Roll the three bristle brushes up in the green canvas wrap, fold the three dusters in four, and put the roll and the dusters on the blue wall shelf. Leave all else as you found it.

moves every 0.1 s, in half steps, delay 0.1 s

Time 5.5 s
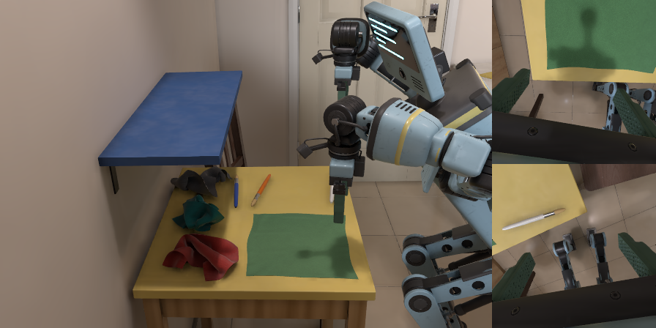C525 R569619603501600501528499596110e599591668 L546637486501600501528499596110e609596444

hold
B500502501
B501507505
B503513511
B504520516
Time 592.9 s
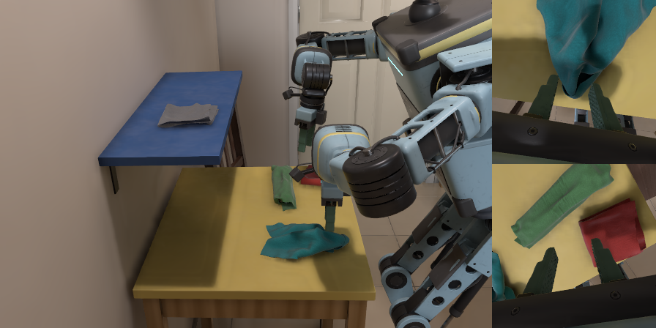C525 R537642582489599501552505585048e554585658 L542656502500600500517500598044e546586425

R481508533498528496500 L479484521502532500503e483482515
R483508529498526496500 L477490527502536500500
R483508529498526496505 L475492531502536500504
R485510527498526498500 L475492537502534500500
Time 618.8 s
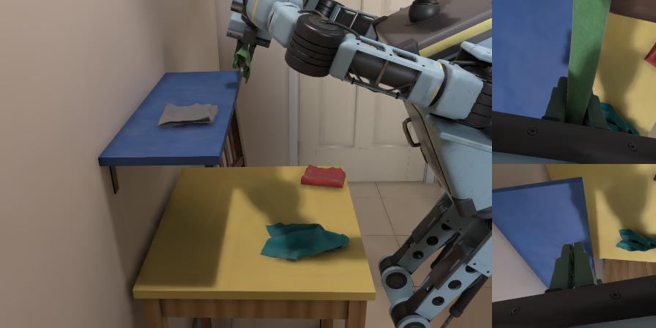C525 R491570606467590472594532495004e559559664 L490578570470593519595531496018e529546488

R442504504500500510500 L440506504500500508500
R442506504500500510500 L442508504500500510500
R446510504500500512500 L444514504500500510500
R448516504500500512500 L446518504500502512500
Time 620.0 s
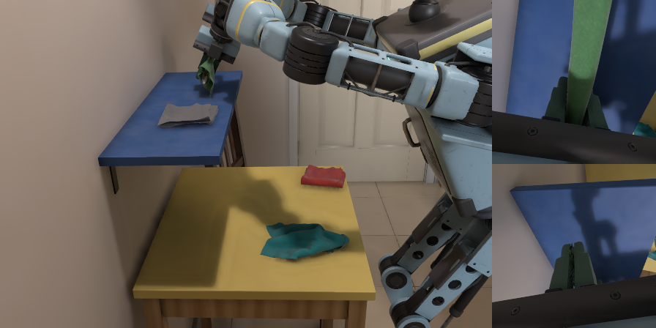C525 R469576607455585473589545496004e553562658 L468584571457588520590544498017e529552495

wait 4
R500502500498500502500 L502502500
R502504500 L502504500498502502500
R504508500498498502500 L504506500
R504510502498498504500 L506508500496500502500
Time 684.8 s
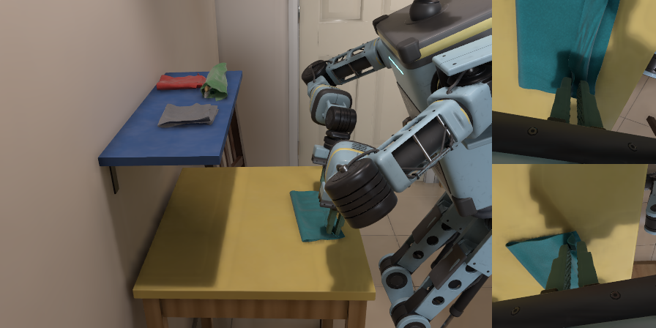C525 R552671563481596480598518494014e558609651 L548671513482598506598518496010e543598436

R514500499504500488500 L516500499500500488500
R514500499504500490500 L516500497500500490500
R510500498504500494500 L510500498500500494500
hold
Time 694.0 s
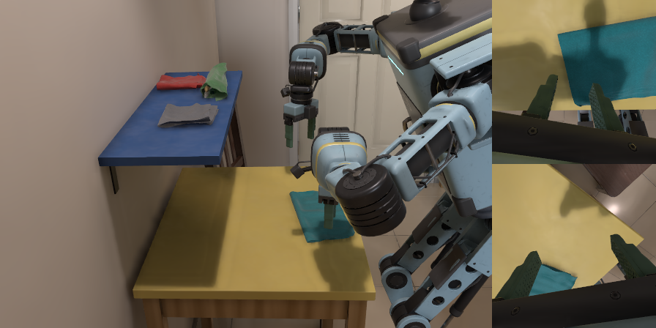C525 R537645603498600497570504571092e571580675 L545661510501600501524498597039e546600431

R492486544506480504500 L500508496498466500496
R492488540504484502500 L502510496498470500500
R493490534504486502500 L502508498498474500500
R495492524504490502500 L500506498500480500500
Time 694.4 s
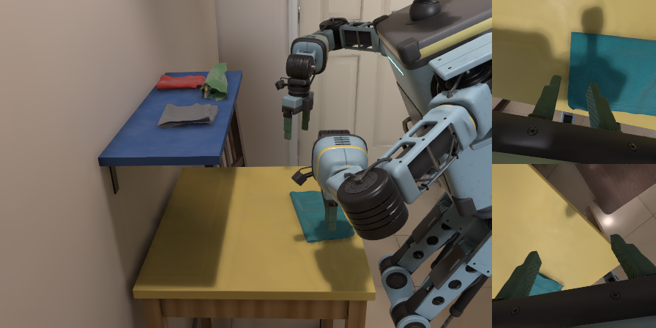C525 R535643611496600499561503579092e576578678 L545663509500600501502499600035e547602431

R497494516502492502500e508490504 L500504498500488500500
L500502498500494500500
hold
R500502500
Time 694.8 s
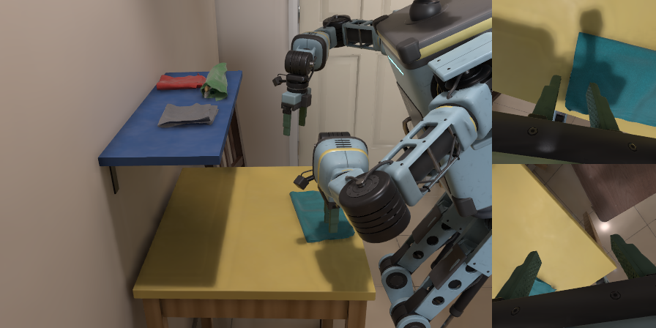C525 R534641615495600501556502583092e578576679 L546664508500600500492500600035e548603431

hold
L500502500
L500510500
L500518500
L500528500500498500500
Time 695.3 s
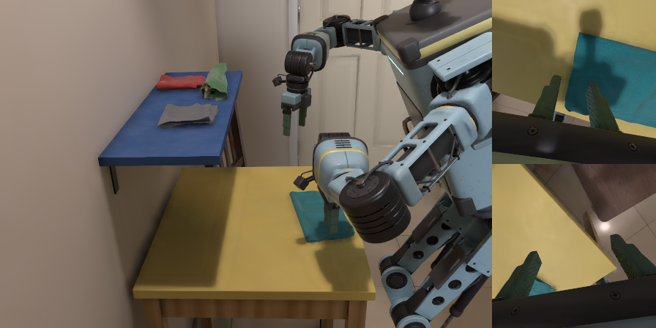C525 R534642615495600501556502583092e578576679 L546665508500600500492500600035e548603431

L500534500500498500503
L500530500
L500520500
L500510500
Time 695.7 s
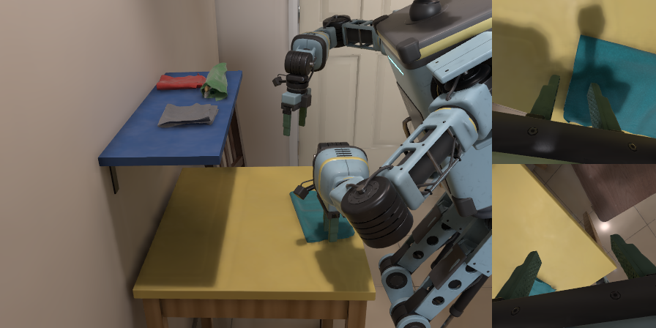C525 R534642615495600501556502583092e578576679 L546671508500600500491500600038e550606432

hold
hold
L500500500
L500504502504498500500
L500510502508498502500
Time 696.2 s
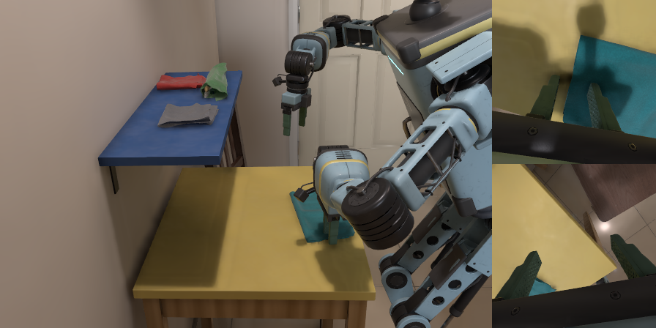C525 R534642615495600501556502583092e578576679 L546673509500600501490499600038e550607432

L500510500508500502500
L500508500
hold
L500506500500500500495
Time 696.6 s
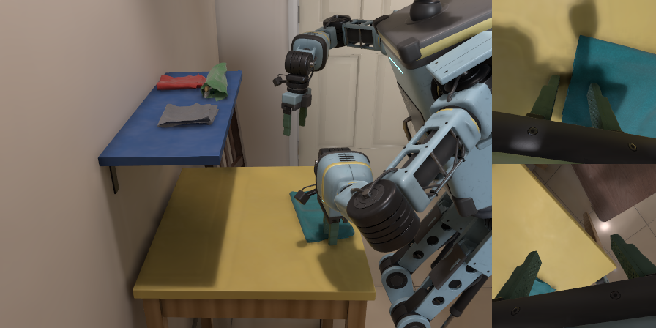C525 R534642615495600501556502583092e578576679 L545673509500600505490495599038e551607430

L500506502500500500500
L500506504500500500493
L500504506500500500494
L500504506500500500492
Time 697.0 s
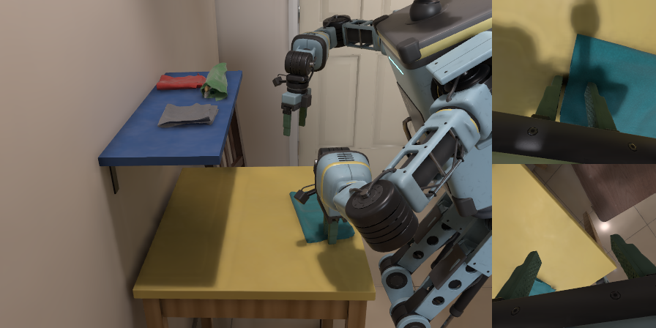C525 R534642615495600501556502583092e578576679 L545673510500600504490496599027e551607431

L500504504
L500504504500500500495
L500506504
L500506504500500500495
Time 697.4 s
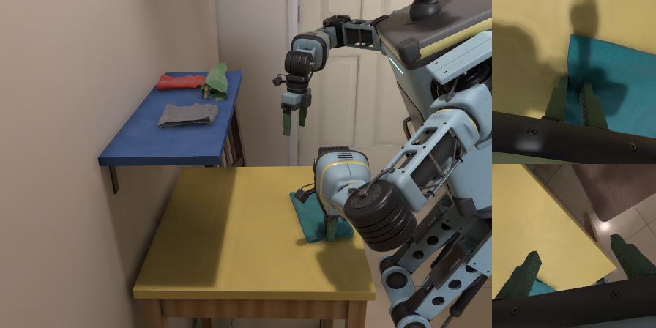C525 R534642615495600501556502583092e578576679 L545673510500600505490495599018e551607431

L500506506
L500506506500500498497
L500504506
L500504504498500500497
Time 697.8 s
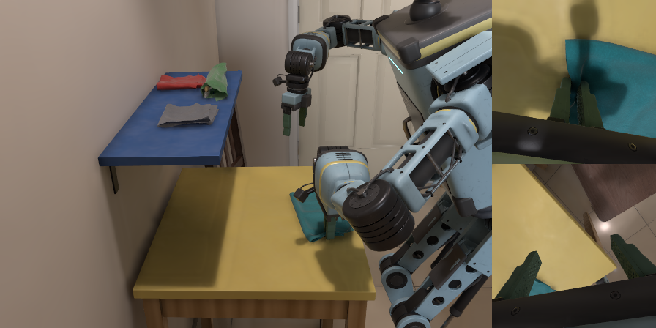C525 R534642615495600501556502583092e578576679 L545673512500600505490495599010e550608432

L500506504
L500506504500500500497
L500504504
L500504504
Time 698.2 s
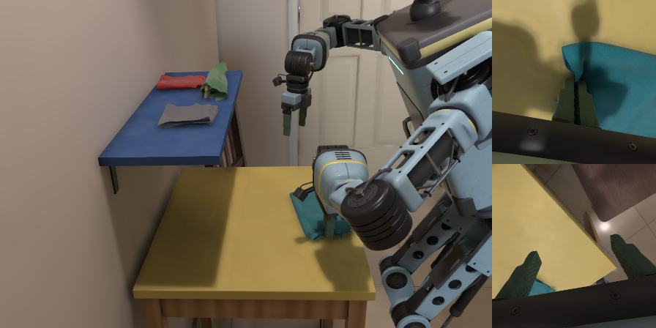C525 R534642615495600501556502583092e578576679 L545673512500600505490495599003e549608433

L500506504
hold
L500506500500500500504
hold
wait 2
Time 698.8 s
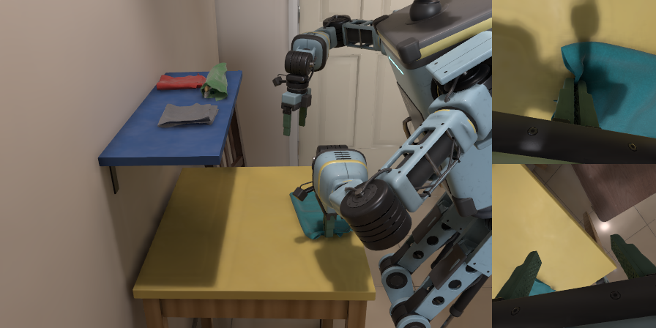C525 R534642615495600501556502583092e578576679 L545673513500600505490495599004e549608434

hold
L500496502
L500490504498502500500
L500480508
L500472510498502500500
L500466512498502500500
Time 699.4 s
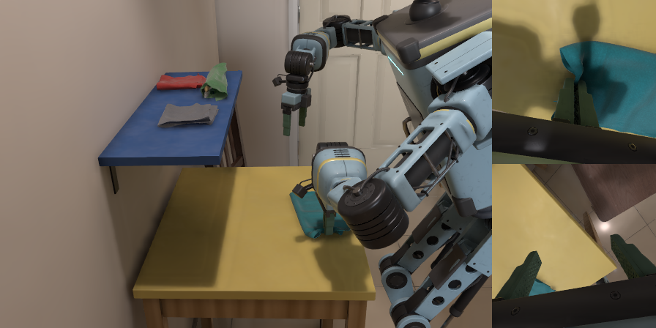C525 R534642615495600501556502583092e578576679 L545670514500600504491496599004e548607435

L499464514498502500500
L499464518496502500500
L499464520
L499466522
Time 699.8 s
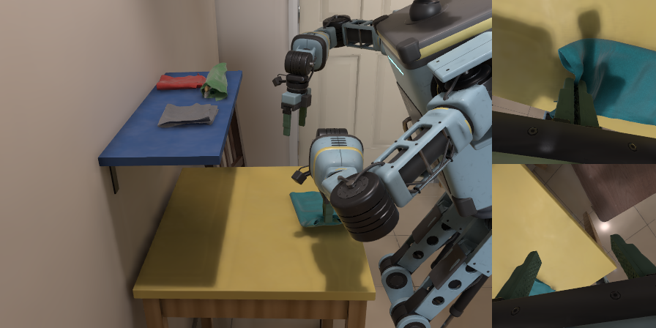C525 R534642615495600501556502583092e578576679 L545663517500600502492498600004e545606438

L499468524498500498500
L497470528
L497474530496500500500e474488539
L497476534496500500500e474488543
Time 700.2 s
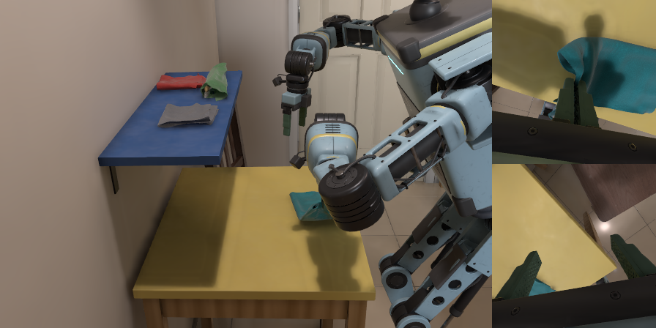C525 R534642615495600501556502583092e578576679 L544656522500600501492499600004e540604444

L497478536496500500500
L497484536
L498488538498500500500
L498492538496500500500
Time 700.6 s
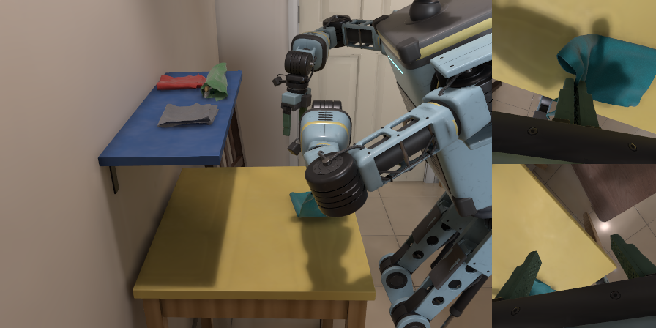C525 R534642615495600501556502583092e578576679 L544651530500600498492502600004e534603456

L498496540496500500500
L496498540496500500500
L496498540496500500500e482482549
L496502540496500500500e480470547
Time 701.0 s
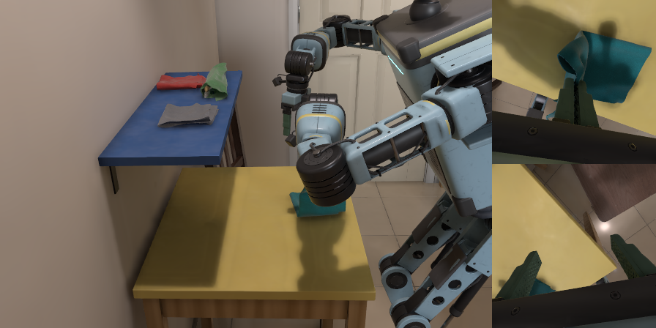C525 R534642615495600501556502583092e578576679 L543650538500600495492505600004e532603464

L498508538496500498500e488480547
L498512538496500498500
L497516536496500500500
L497520534496500500500
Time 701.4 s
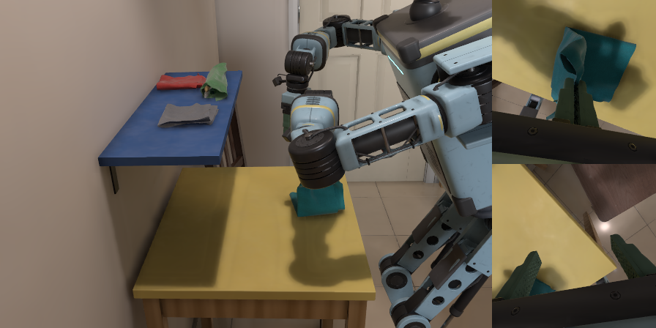C525 R534642615495600501556502583092e578576679 L542652547501600492492508599004e529600477

L497522532496500500500
L497526530496500500500
L497530528496500500500
L497530526496500500500
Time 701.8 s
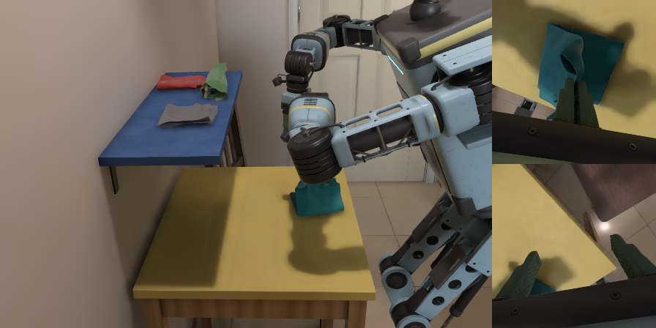C525 R534642615495600501556502583092e578576679 L542657554501599488492512599004e530602485

L497530524
L499528520498500500500
L499526516
L500520512
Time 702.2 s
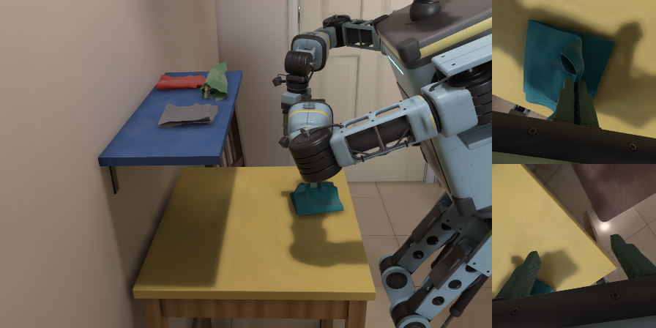C525 R534642615495600501556502583092e578576679 L541663558501599486492514599004e532604489

L500514506498500500500
L500506502
hold
hold
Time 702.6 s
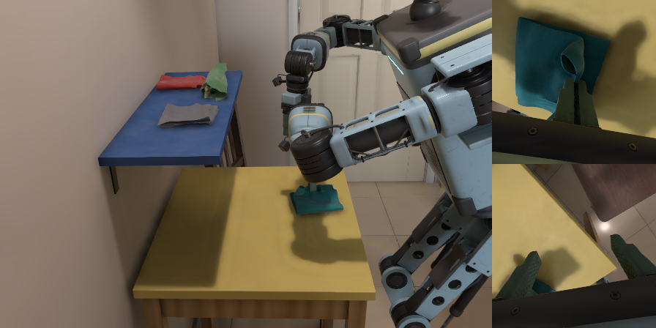C525 R534642615495600501556502583092e578576679 L542666560501599485492515599004e533606491

hold
L500502500
L498508502
L498516504
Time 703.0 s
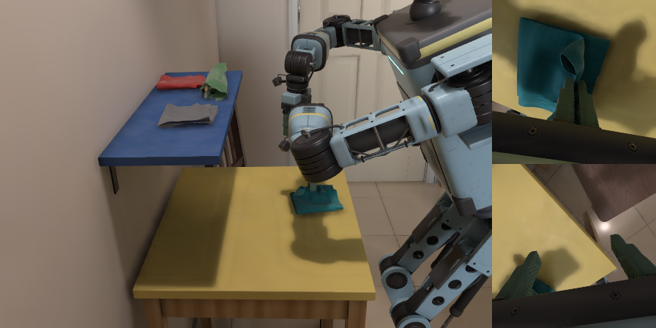C525 R534642615495600501556502583092e578576679 L541667560501599485492515599004e533606492

L500518504
L500516504
L500512504
L498510506502500500510
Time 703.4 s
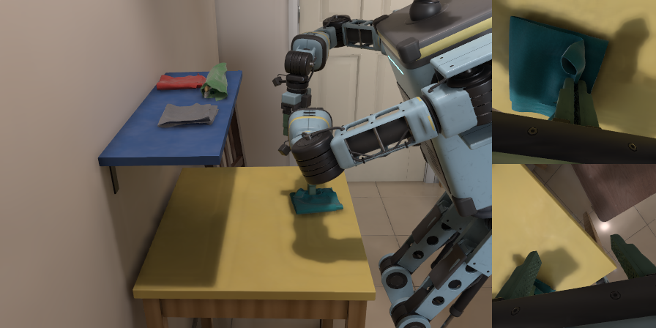C525 R534642615495600501556502583092e578576679 L541670561501599485492515599004e534608493

L498506506504500500506
L500506504504500500512
L500502506504500502500e498496498
L500502508506500502509e496496498
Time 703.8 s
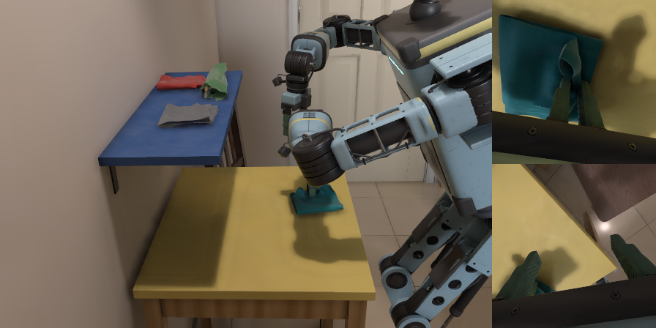C525 R534642615495600501556502583092e578576679 L541671563501599488492512599016e534608492

L498500512506500500500
L497500514506500500506
L499498518506500500500
L501500516506500500500
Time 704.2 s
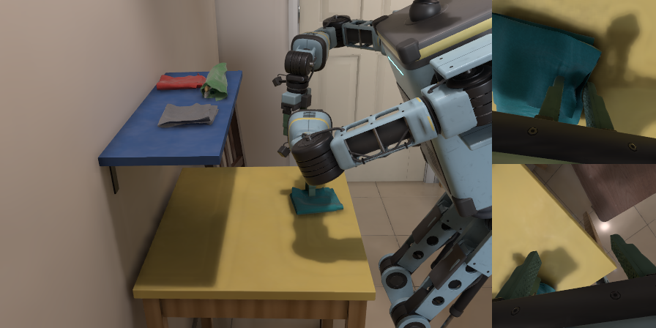C525 R534642615495600501556502583092e578576679 L541671566501600493492507599027e534608493

L498500510
hold
hold
hold
L502492500502500502500
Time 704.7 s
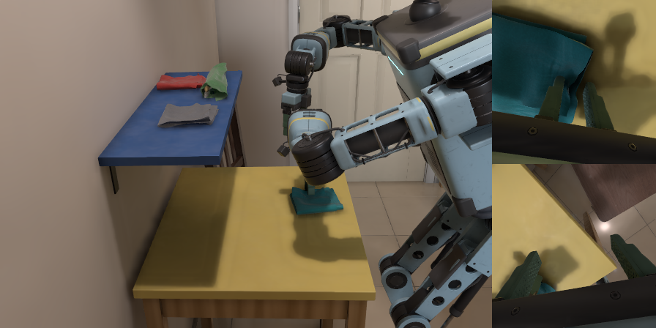C525 R534642615495600501556502583092e578576679 L541671567501600494492506600027e534608493

L502482500504500502500
L500472500506500500500
L500466496506500500497
L502464490
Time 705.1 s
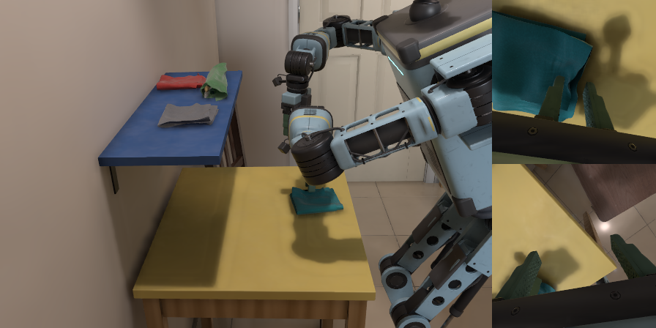C525 R534642615495600501556502583092e578576679 L541667567500600498492502600027e533607491

L503468482502500500497
L503470474
L505474468
L503480472
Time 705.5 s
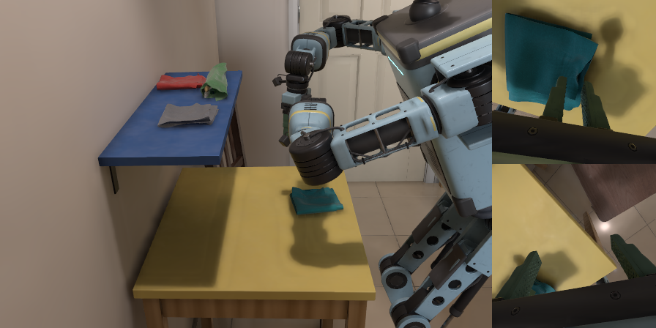C525 R534642615495600501556502583092e578576679 L541660562500600499492501600021e531604485

L503488480502500500500
L502496490
hold
hold
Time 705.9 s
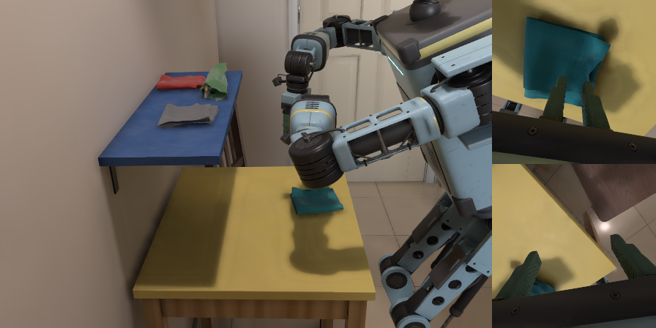C525 R534642615495600501556502583092e578576679 L542657559500600500492500600021e531604482

L500500500
L500500498498500500504
L502500488e498492492
L501502478500500502512
L503504466
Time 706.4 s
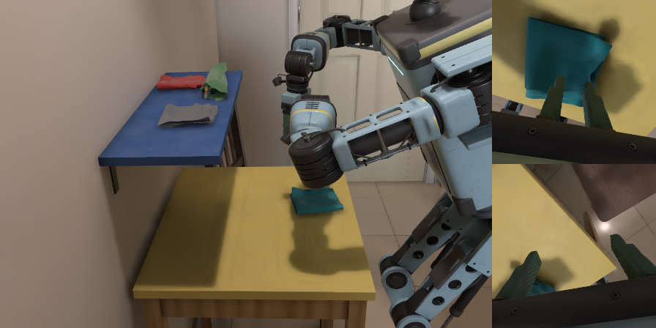C525 R534641615495600501556502583092e578576679 L542658557500600499492501600032e531603480

L504510456500500502512
L502514454500500504500
L502520456498502504503
L502528460
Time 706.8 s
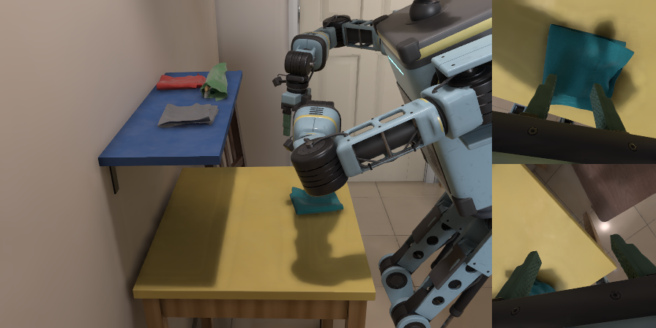C525 R534642615495600501556502583092e578576679 L543660548497600500492500600049e532604471

L501534466500500502500
L501538474
L499538482500500502504e507510486
L498532490
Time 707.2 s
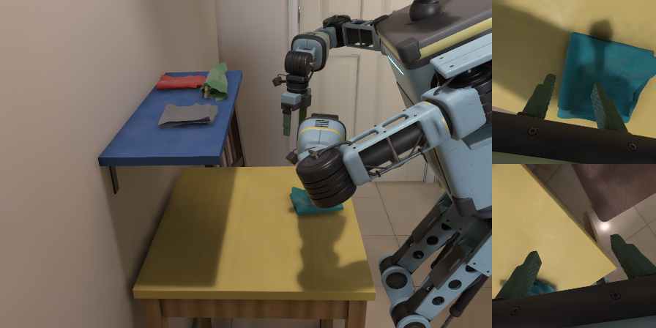C525 R534642615495600501556502583092e578576679 L543666542496600500492500600049e534607466

L500522494
L500512498500500502500
hold
hold
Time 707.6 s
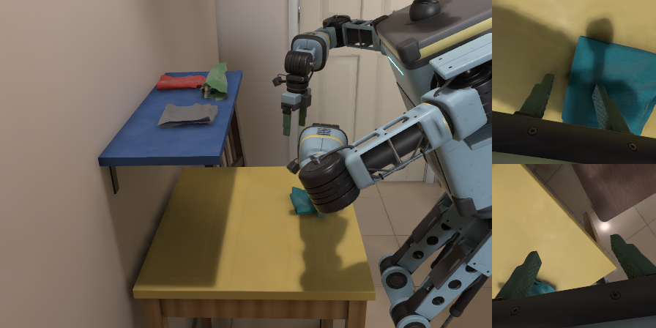C525 R534642615495600501556502583092e578576679 L543671540494600500492500600053e535608464

hold
hold
L500502500502500500500
L500508502508500500500
L500510502508500500500
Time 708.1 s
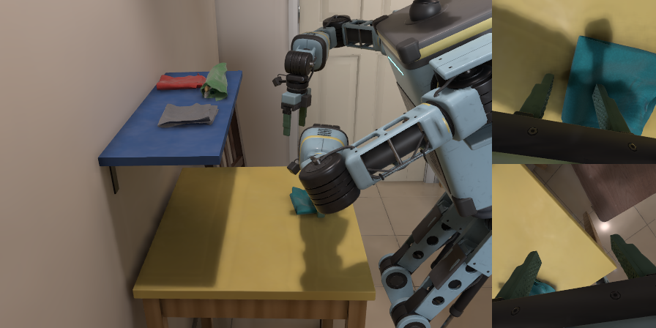C525 R534642615495600501556502583092e578576679 L543672541495600502492498600053e535609463

L498508500
L500508500
L500506500500500500494
hold
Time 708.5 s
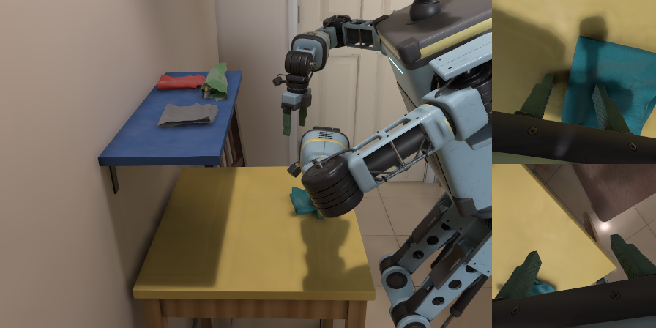C525 R534642615495600501556502583092e578576679 L543673541494600504492495600052e536609462

L500506502498500500493
L498504504498500500494
L498506506498500500493
L500506506498500500494
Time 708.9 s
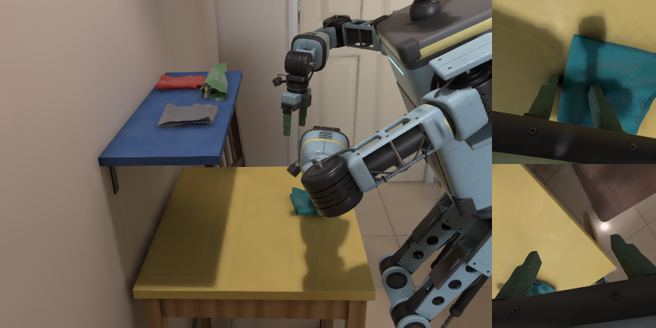C525 R534642615495600501556502583092e578576679 L543673542495600505492495600036e535609463

L500504504498500500493
L500504504
L498506504498500500494
L498506506
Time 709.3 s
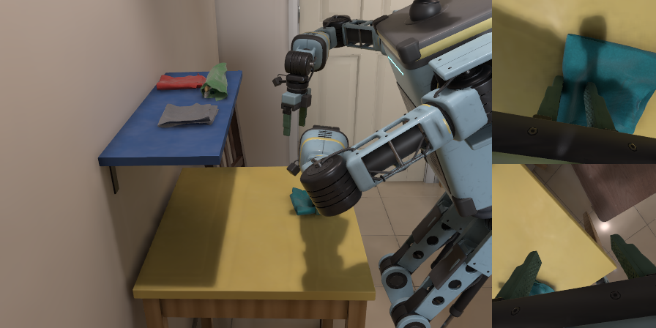C525 R534642615495600501556502583092e578576679 L543672543494600504492495600023e535610464

L500504506498500500494
L500504506
L500506504498500500494
L500504506
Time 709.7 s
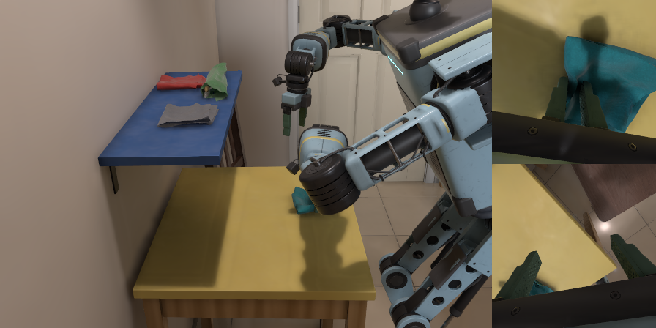C525 R534642615495600501556502583092e578576679 L543672544494600504493496600012e535610466

L500506506500500500496
L498506506
L498504504500500500497
L498504506
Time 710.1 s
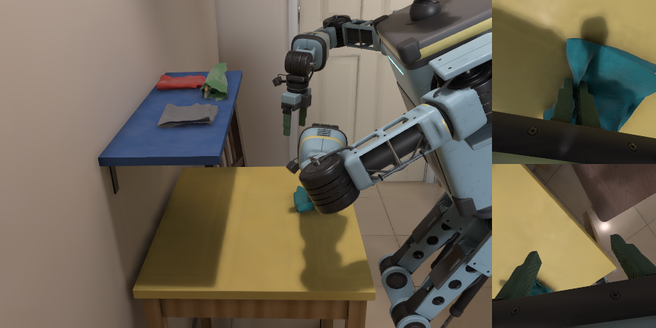C525 R534642615495600501556502583092e578576679 L542672545494600504492495600004e535610467

L500504508
L500504506
hold
L500504500500500500504
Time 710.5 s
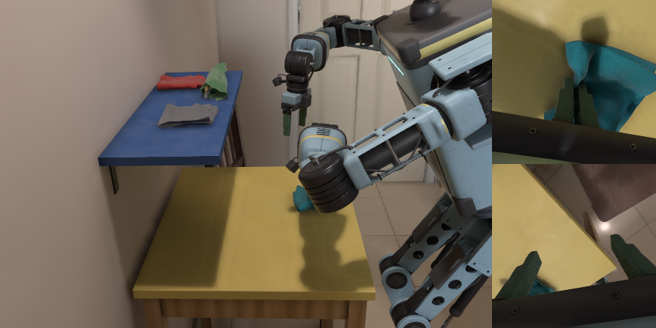C525 R534642615495600501556502583092e578576679 L542672546494600504493496600004e535610468

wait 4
L500494500498500500500
L498488498496500498500
L494476496494500498500
L492468494494498498500
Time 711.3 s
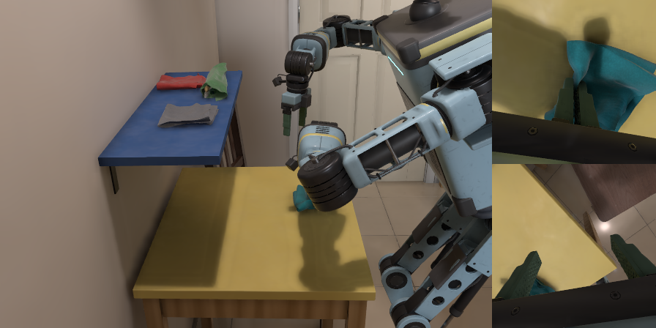C525 R534642615495600501556502583092e578576679 L542670546495600502492498600004e534609469

L490464494
L488464492498500500500
L484464493498500500500
L484468493
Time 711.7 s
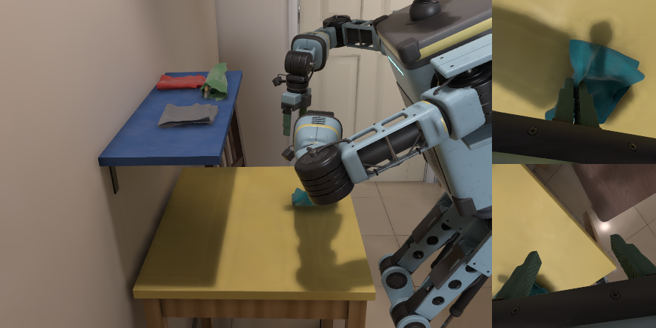C525 R534642615495600501556502583092e578576679 L539662544495600500492500600004e532605468

L484476495
L488484496
hold
hold
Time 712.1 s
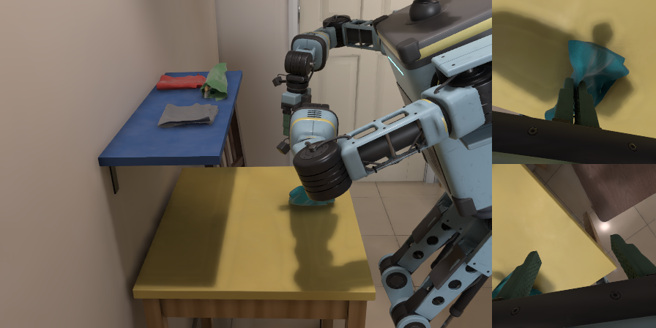C525 R534642615495600501556502583092e578576679 L536658544495600499492500600004e531602467

hold
L498492498500502500500
L496482496500506500500
L492470494498510498500e492474496
L490462492498512498500e490468494
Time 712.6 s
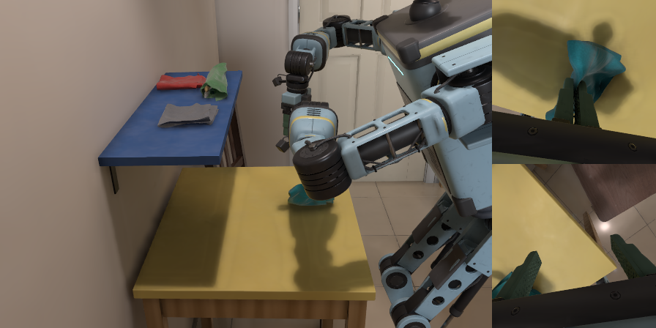C525 R534642615495600501556502583092e578576679 L536656543495600499495500600004e531600466

L488456490498512498500
L488458488498514498500
L487460486498518498500
L487468484498520498500
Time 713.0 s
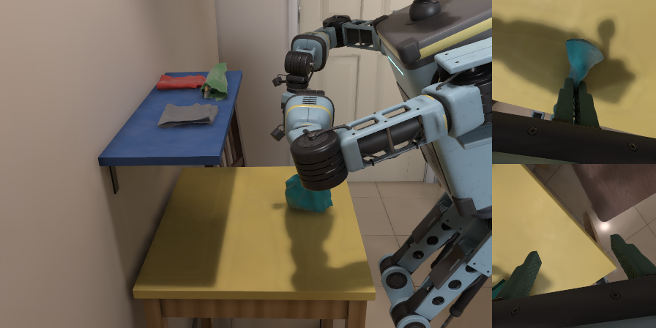C525 R534642615495600501556502583092e578576679 L533647541496600498505502600004e529594464

L487472484500520500500
L487474482500522500500
L487476480500522500500
L487478480500522498500
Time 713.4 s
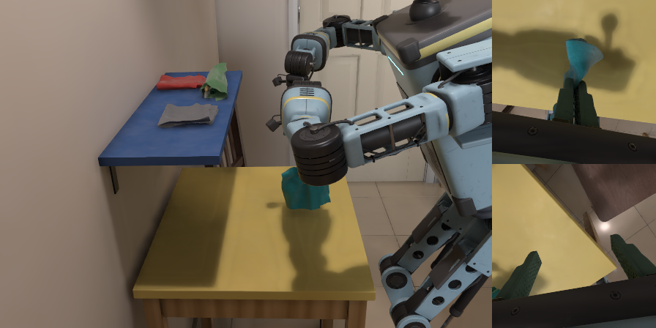C525 R534642615495600501556502583092e578576679 L530641537497600499521502598004e529590460

L489480480500522498500
L489482478500522498500
L489482476500524500500
L489482476500524500500
